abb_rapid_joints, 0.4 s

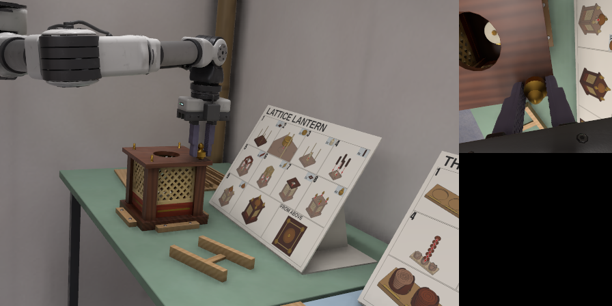R joints 81 93 -85 113 -85 93 -61, 653 -188 171, 0 0 -100, 100 6 0, 25. Torso joints 667. Base. Camera 160 -1197 420, 48 85 -22, 88 -47 9
MoveAbsJ [81.0,93.2,-85.2,112.8,-84.9,93.3,-61.3], vmax, fine, tool0;
g_MoveTo 25.0;
Set_torso [667.4];
Set_base [0.0,0.0,0.0];

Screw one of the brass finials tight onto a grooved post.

MoveAbsJ [81.1,94.9,-86.6,112.8,-84.0,91.4,-19.0], vmax, fine, tool0;
g_MoveTo 19.0;
Set_base [-0.1,0.0,0.0];
